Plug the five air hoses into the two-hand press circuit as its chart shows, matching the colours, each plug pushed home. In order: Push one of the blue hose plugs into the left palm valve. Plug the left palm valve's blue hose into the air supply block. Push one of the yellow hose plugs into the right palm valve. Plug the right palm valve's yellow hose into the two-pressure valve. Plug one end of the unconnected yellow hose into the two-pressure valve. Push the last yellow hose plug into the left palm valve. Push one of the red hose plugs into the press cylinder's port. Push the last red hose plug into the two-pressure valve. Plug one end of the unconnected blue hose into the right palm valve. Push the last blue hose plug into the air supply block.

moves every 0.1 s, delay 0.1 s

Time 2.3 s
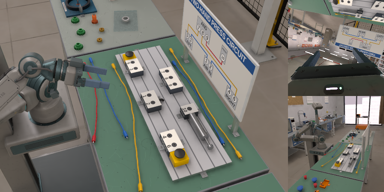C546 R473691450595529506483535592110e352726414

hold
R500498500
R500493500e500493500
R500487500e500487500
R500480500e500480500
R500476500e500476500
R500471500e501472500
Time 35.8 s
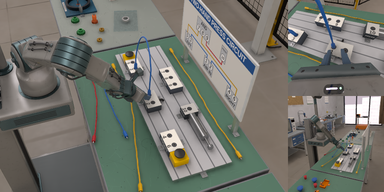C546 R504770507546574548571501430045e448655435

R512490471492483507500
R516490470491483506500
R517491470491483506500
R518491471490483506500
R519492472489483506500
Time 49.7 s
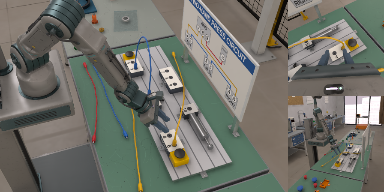C546 R524757459561579492485502401044e446631464

R500482524502511509500
R501485522502510507500
R500489520502509506500
R500490518502508506500
R500490519502508506500
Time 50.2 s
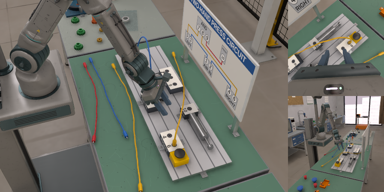C546 R524749470548586485467502406044e447624493

R500490522503508507500
R500490523503509507500
R500490524503510508500
R500489529504513509500
R500488535506515510500
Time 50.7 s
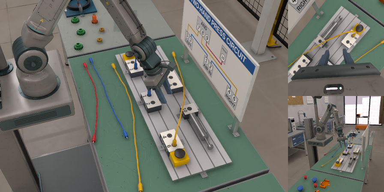C546 R524743481535592483452502412044e447628522

R499488539507516510500
R499489540507516510500
R499491541508516510500
R500493541509516510500
R499496541509516509500
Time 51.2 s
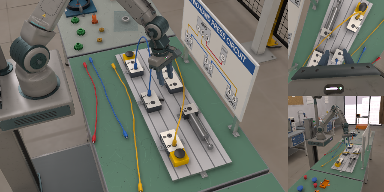C546 R524738501514598488430501429044e446634537

R499497542509517508500
R500499544510517507500
R501500544511516507500e506510510
R501503543511516506500
R501504544511516506500
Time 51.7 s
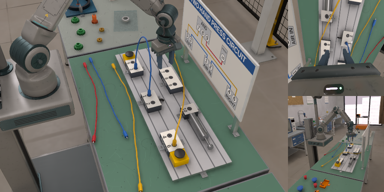C546 R524737520501600500414501449044e447638541

R501507545512517505500
R502508545512517504500
R503511545512517503500
R504513546512517502500
R505516546512517502500
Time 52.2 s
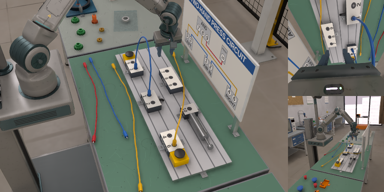C546 R524741545496597522402501480044e450642545

R505518546511517501500e503512511
R506521547511517500500e503514513
R507523548511517500500e503515513
R510527547511517499500
R512530546511517498500
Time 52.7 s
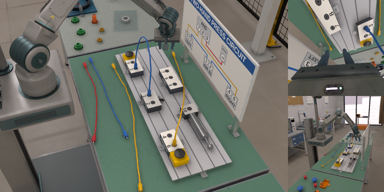C546 R527752569504591541400500509044e452650551

R513534544510517497500
R513536542510516497500
R514537537509515497500e509528513
R514536531508514497500e509529513
R512531523506512497500
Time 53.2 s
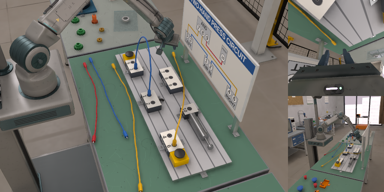C546 R534769590520583552407500537044e457662557

R510525516504509497500
R507517509503506498500
R504510506502504499500
R502504502
hold
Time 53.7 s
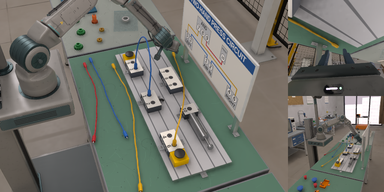C546 R537779596529579554412500548044e459669559

hold
R501503501
R503507503499500500500
R505513505498501501500
R506516507498501501500
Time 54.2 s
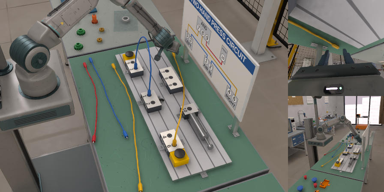C546 R538782597529580553413500549044e460671560

R505517508
R504516506499501500500
R503511505
R502507503
hold
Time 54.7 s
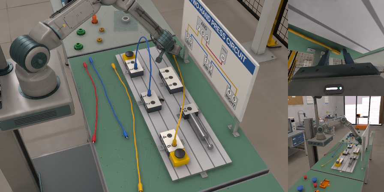C546 R540788600529581551413500550044e461678561

hold
hold
R500501500500500500460
R500501500500500500460
R501501499500500500470
hold
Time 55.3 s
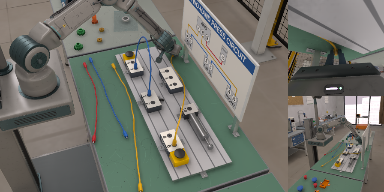C546 R540789600529581551413500549014e462678561

hold
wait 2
R499498498
R498495496499500500500
R494489492498498501500e494489501
R490483487496496502500e492484501
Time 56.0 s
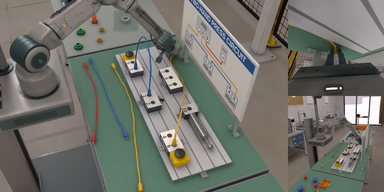C546 R539787599529581551413500549013e461676561

R485477483493493504500
R482473480491491505500
R481473480488488506500
R483476480487487505500
R486479481485487505500
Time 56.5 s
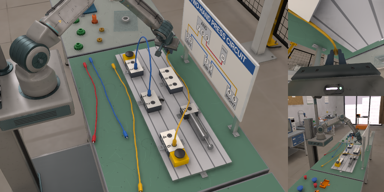C546 R532775590515590540406500533013e455665561

R488481481485487505500
R490483481484487504500
R492486481484488503500e489501510
R494487481484488503500e490505511
R496489480484488502500
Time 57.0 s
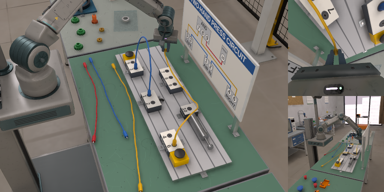C546 R527766580503599516401501512013e449664565

R498491480484488502500
R498492480484489501500
R499493480484489500500
R500494480484489499500
R501496480483488498500
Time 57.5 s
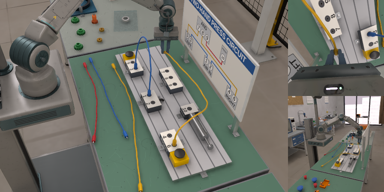C546 R526762571501600492400500494013e447666568

R502497480483489498500
R503499480483489497500
R504500480484489497500
R504501480484489496500
R504501480484489495500
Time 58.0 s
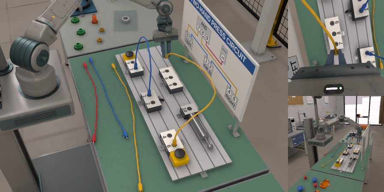C546 R528761560510592463404500473013e441673575

R504503481484489494500
R505504481484489494500
R506506481484489494500e483523515
R506506481485489493500e481527516
R505509483486489492500e479530516
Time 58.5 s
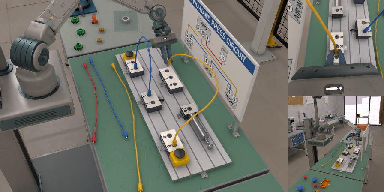C546 R531763551529577444411500455013e433683582

R505510484486489492500e481531514
R505512486487489492500
R504512489489491493500
R502510493492493495500
R502507496495496497500
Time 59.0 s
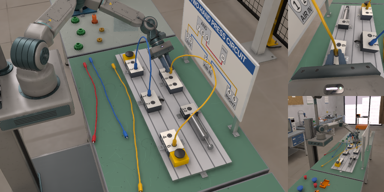C546 R533769545547561436420500440013e425697588

R501504498498498498500
hold
hold
R500501500499500500500
R501502499498500500500
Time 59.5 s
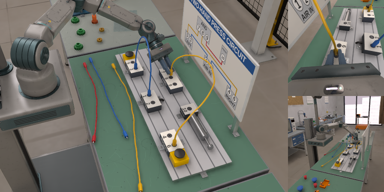C546 R533770544550558436421500439013e424700588

R501504499
R501506499499500500500
R501507500
R501508500
R501506499
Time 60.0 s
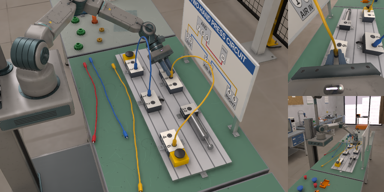C546 R533772544550557434421499439013e424703588

R502508499
R500509500
R498511502
R498512500
R500511498
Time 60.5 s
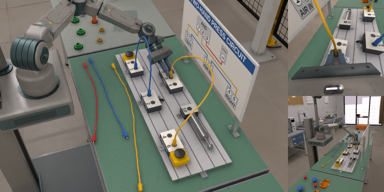C546 R533773544550556434421499439013e424705588

R500515498502500502500
R501519499
R501517499502500502500
hold
hold
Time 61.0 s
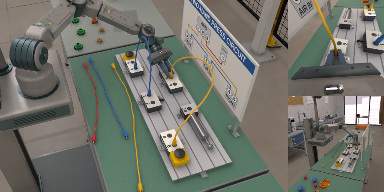C546 R533775544551556434421500439014e424706588

hold
hold
R501511499502500502500
R501507499501500502500
R501503498
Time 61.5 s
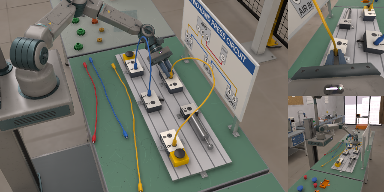C546 R533775544551556434421499439013e424706588

R501500498
R501499498
hold
hold
R501499499
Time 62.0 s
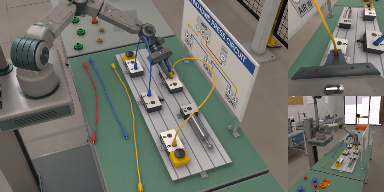C546 R533774544550557435421499439013e424704588

hold
R501498499
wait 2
R501499499500500499519
R500500500
R499499502
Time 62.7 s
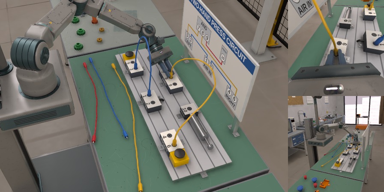C546 R533774544550557435421499439013e424704588

R496497505500500500500
R491494513502501502500
R486492521504502503500
R483490529508503505500
R479488533511504507493
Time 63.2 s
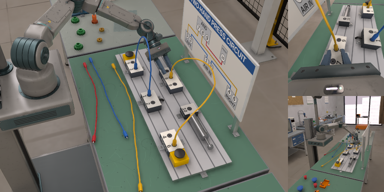C546 R528772552546562437420499441032e421698589

R476487533514505510500
R474488532515506511500
R473488529516507511500
R471489526517507510500
R468490522517506510500
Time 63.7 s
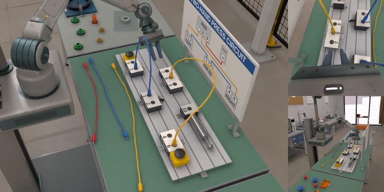C546 R515766567528583452414499449025e421677585

R467490519517506510500
R466491516518506509500
R466491514518506509500e496461482
R464492511518506509500e496463480
R464494510518506509500
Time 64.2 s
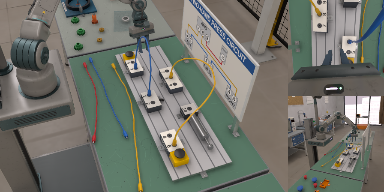C546 R498761575510597478409500458025e419657577

R465496507518506508500
R466496505518506507500
R466498503519506507500
R467500501519506507500
R469503500519505506500
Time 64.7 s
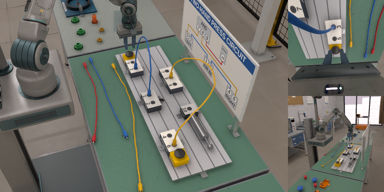C546 R481760577497599509405500468025e421639562

R470506500519505506500
R472509499519505506500e522487475
R476511498519505506500e525494480
R479514498519504505500e529503487
R482517498520504505500e532512493
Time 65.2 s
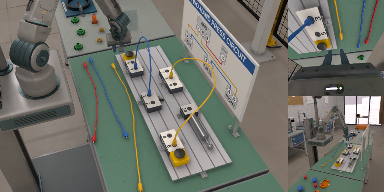C546 R467765577489590541403500476025e431634551

R486522499519505504500e536523501
R491525500519505503500
R495524500517504503500
R499522500514503502500
R500516500509502501500
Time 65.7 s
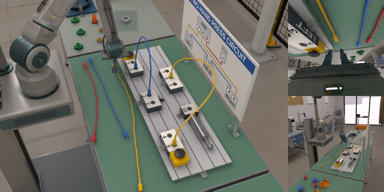C546 R463775577488575566402500482025e446645552

R500510501505501501500
R500504500
R500502500501500500500
hold
R499500500
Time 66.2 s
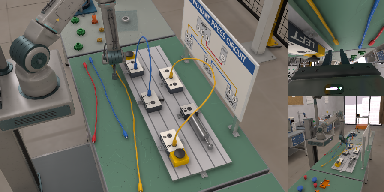C546 R463779577489570571401500484025e453653553

hold
R500501500
R500505500
R499510499
R499514499
R499516499
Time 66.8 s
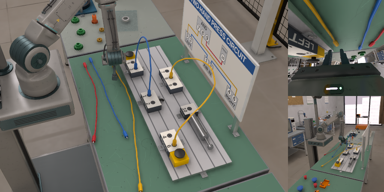C546 R462782577489570571401500484025e455656554

R500515500
R500512500
R500508500
R500505500
hold
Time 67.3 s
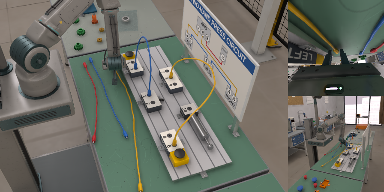C546 R462788577488570571401500484025e458661555

hold
R500500499500500500474
hold
hold
hold
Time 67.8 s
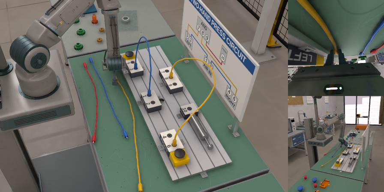C546 R462788576488570571401500484014e458661555

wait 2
R500497500
R500493500
R500484500497498499500e486481499
R501475501494497499500e476468498
R502467503490495498500
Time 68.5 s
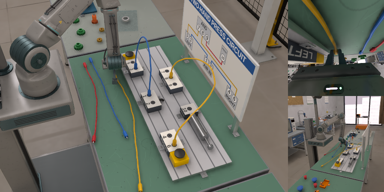C546 R462784576488571569402500482013e453655555

R504464504486494498500
R507465505484492497500
R511468505483492496500
R517473505482492495500
R521476506482492494500e467486506
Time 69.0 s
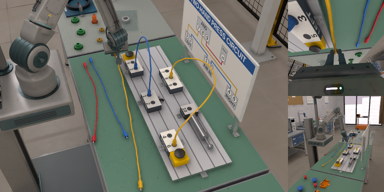C546 R466767578485587547404500471013e435635550

R524480506482492493500e471496514
R526484505482492493500e475504519
R529488502483493493500e482511522
R532492500483493492500
R534495499483493492500
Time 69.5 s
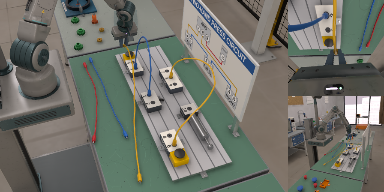C546 R479758581492598518409500458013e423637559

R536497497483492491500
R538499494483493491500
R538501492484493491500
R539504489484493490500
R539506486484492489500
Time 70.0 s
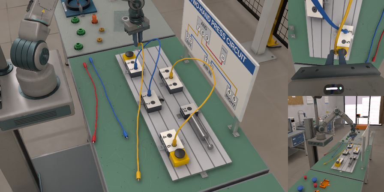C546 R498757579507599489415500447013e423650571

R538507483484493489500
R537508480485493489500
R536510477485493488500
R534512474485493487500
R530513473486493487500e498539518
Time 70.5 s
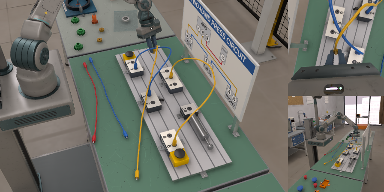C546 R516761569528590466423500437013e424667580

R528514472487493488500e497538516
R522514475488494489500e497535513
R516513479490496491500e497530510
R509510486493497493500
R505506491496498496500
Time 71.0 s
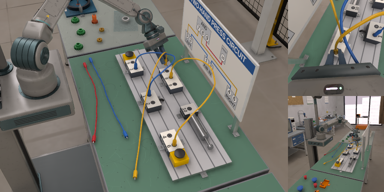C546 R527767558546575453429500430013e423680585

R502503496
hold
hold
hold
R501502500499500500500
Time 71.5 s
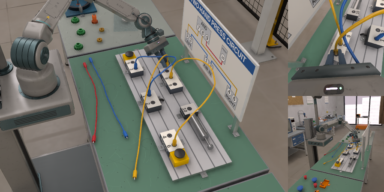C546 R529769556549572451430500428013e423684586

R501504499498500500500
R501506499498500500500
R501506499
R501508499499500500500
R501508500
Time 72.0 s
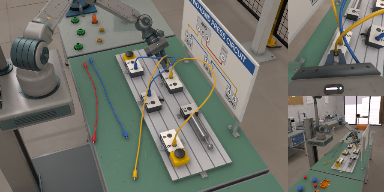C546 R529772556549571450430498429013e423688587

R501507500
R502506500
R500507501
R498509502
R498510501
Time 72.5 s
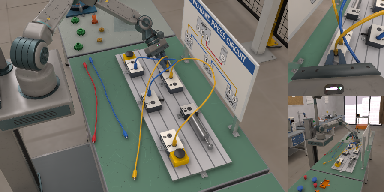C546 R529773556550570449430498429013e423690587

R499510499
R500515499502500502500
R500519500502500503500
R500518500502500503500
hold
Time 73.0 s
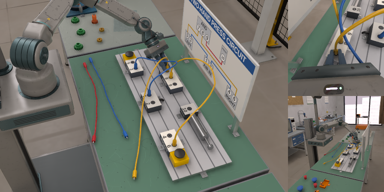C546 R529775556550570449430498429013e423691587

hold
R501511500501500502500
R501506499
R501502499
R501500499
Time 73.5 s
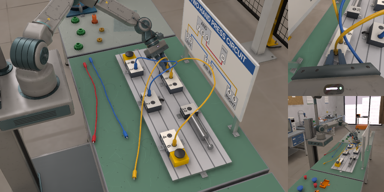C546 R529775556550570449430498429013e423690587

R501499499500500501500
hold
hold
hold
R501500500500500500519
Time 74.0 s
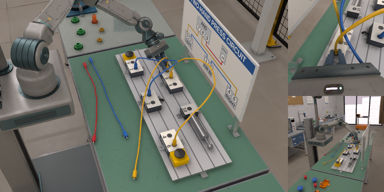C546 R529775556549571449430497429013e424690587

R500500500
R498499502
R495496505500499500500
R490490510501497501500
R485484514503495502500
